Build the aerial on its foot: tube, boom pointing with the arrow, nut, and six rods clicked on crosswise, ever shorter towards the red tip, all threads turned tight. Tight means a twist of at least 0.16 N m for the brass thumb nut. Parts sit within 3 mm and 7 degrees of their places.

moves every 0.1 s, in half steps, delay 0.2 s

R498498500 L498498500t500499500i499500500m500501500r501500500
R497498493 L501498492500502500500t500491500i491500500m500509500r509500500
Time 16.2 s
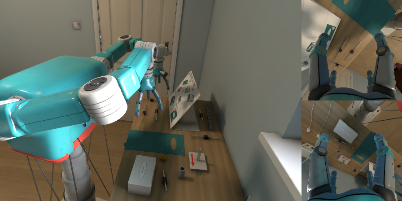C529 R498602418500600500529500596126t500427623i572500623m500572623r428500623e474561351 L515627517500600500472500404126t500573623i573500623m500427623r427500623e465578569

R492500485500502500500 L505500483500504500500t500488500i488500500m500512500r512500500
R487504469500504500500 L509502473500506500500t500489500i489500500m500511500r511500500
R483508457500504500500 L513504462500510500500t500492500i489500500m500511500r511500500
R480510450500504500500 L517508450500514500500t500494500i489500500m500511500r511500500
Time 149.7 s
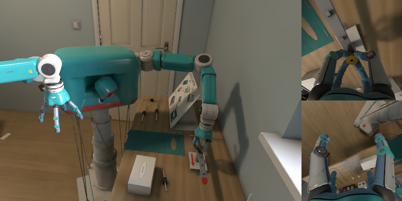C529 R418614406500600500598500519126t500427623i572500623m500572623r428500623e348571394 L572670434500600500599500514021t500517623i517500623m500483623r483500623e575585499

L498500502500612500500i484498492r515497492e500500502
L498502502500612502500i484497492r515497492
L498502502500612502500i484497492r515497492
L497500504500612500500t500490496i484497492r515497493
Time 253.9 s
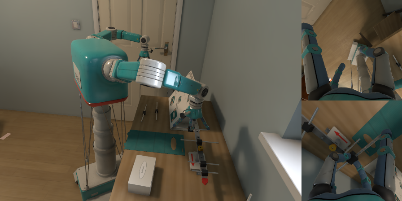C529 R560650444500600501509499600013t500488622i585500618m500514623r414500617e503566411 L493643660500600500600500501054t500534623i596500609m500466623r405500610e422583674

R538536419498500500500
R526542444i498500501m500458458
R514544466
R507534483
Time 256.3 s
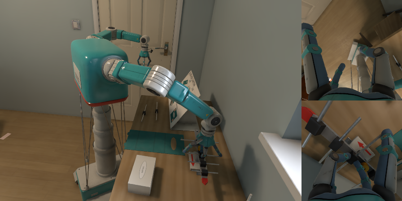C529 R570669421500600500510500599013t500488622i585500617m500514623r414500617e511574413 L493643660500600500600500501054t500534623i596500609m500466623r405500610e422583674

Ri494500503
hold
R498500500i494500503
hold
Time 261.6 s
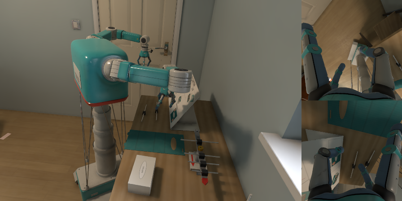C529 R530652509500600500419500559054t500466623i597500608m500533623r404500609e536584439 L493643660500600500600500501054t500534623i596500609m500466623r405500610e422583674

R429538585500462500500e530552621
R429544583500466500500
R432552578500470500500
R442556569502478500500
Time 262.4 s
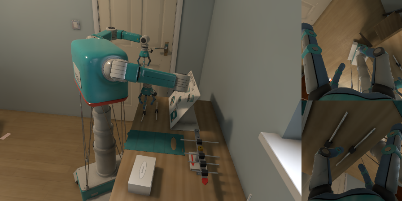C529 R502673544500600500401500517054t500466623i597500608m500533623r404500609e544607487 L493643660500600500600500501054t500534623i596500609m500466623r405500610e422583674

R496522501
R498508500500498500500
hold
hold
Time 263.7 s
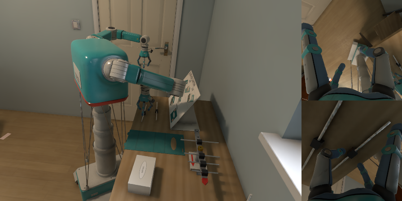C529 R500687546500600500401500514043t500472623i597500608m500529623r404500609e541615490 L493643660500600500600500501054t500534623i596500609m500466623r405500610e422583674

R498514500t500504500m500496500
R498510500t500504500
R498508498t500504500m500496500
Rt500504500m500496500
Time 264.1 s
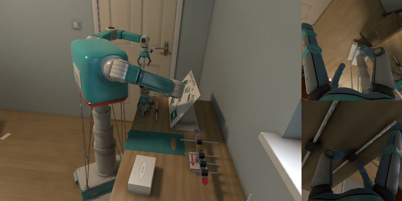C529 R499691546500600500401500514034t500477623i597500608m500524623r404500609e540618490 L493643660500600500600500501054t500534623i596500609m500466623r405500610e422583674

Rt500504500
R500498500t500504500m500496500
Rt500504500m500496500
Rt500504500m500496500
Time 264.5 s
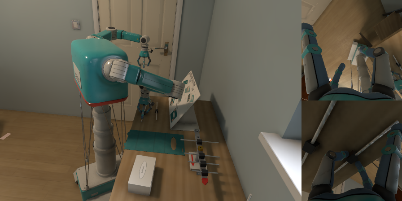C529 R499692546500600500401500514025t500482623i597500608m500521623r404500609e540619490 L493643660500600500600500501054t500534623i596500609m500466623r405500610e422583674

Rt500504500m500496500
Rt500504500m500496500
Rt500505498m500492497
Rt500518488i497500502m500474483r503500503
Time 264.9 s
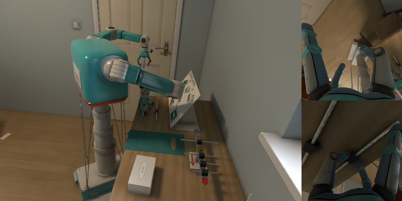C529 R500692546500600500401500514017t500486623i597500608m500517623r404500609e540619490 L493643660500600500600500501054t500534623i596500609m500466623r405500610e422583674

Rt500528477i495500504m500462466r505500504
Rt500530474i495500504m500460460r505500504
Rt500529476i495500504m500459461r505500504
Ri495500504r505500504
Ri495500504m500459460r506500504
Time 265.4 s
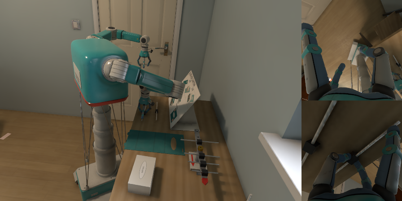C529 R500692546500600500401500514013t500489621i592500612m500515622r409500612e540619490 L493643660500600500600500501054t500534623i596500609m500466623r405500610e422583674

Rt500528477i494500504r506500504
R498494500i494500504r506500504
R498484500i494500503r506500503
R498468498500502500500
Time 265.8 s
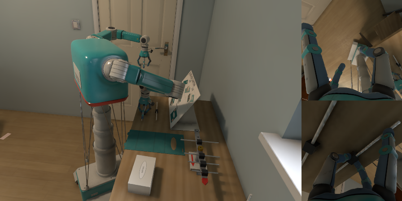C529 R499692546500600500401500514013t500489621i586500616m500515622r414500616e540619490 L493643660500600500600500501054t500534623i596500609m500466623r405500610e422583674

R497444493500510500500i494500503r506500503
R496422487500522500500
R500416476500540500500
R508420465500556500500
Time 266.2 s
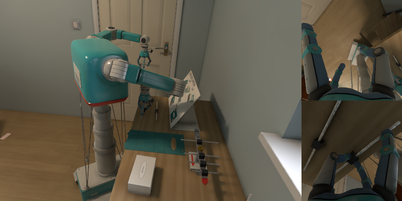C529 R499683545500600500402500519013t500489621i584500617m500515622r416500617e541615490 L493643660500600500600500501054t500534623i596500609m500466623r405500610e422583674

R526432444498570502500
R545444424498580502500
R557458412500588500500
R564466407500590500500
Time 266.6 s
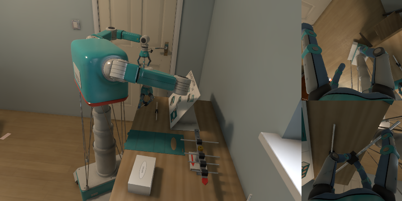C529 R503667536500600500421500561013t500489621i584500617m500515622r416500617e544607480 L493643660500600500600500501054t500534623i596500609m500466623r405500610e422583674

R569470406498592500500
R571474406498588500500
R570476408498572500500
R568476408500552500500
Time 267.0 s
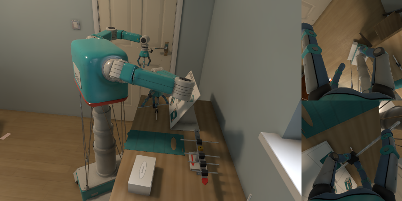C529 R518660515500600500478500597013t500489621i584500617m500515622r416500617e541598451 L493643660500600500600500501054t500534623i596500609m500466623r405500610e422583674

R569474406500528500500
R571474404
R573476407
R573476407
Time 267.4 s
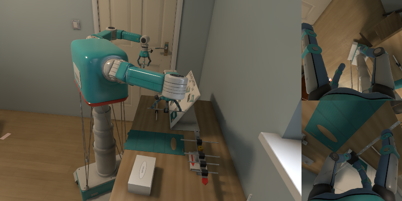C529 R534655495500600500511500599013t500489621i584500617m500515622r416500617e529585427 L493643660500600500600500501054t500534623i596500609m500466623r405500610e422583674

R576478407
R580482412
R587490419
R591500430t500527478i494500503m500459459r506500503
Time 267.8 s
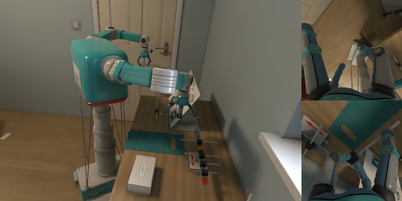C529 R551650475500600500510500599013t500489621i584500617m500515622r416500617e516575417 L493643660500600500600500501054t500534623i596500609m500466623r405500610e422583674

R582520447
R567540463498500498500e530526517
R544550479
R522550490
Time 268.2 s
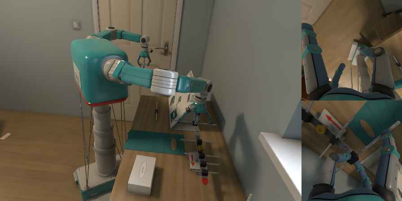C529 R570653461499600500510500599013t500489621i584500617m500515622r417500617e516576417 L493643660500600500600500501054t500534623i596500609m500466623r405500610e422583674

R507538495
R500522498
R498508500
R498500500
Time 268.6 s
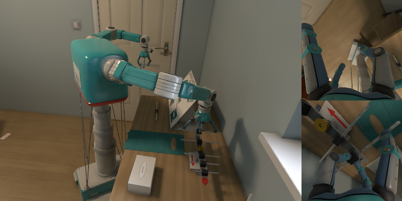C529 R575663459500600500510500599013t500489621i584500617m500515622r417500617e521581419 L493643660500600500600500501054t500534623i596500609m500466623r405500610e422583674

hold
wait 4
R498504498502502500500
R497508495
R497510495
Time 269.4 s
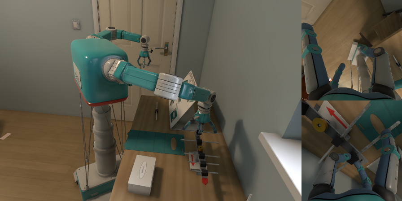C529 R575664459500600500510500599013t500489621i584500617m500515622r417500617e521582419 L493643660500600500600500501054t500534623i596500609m500466623r405500610e422583674

R498510498
R498512498
R498514498
R498512500
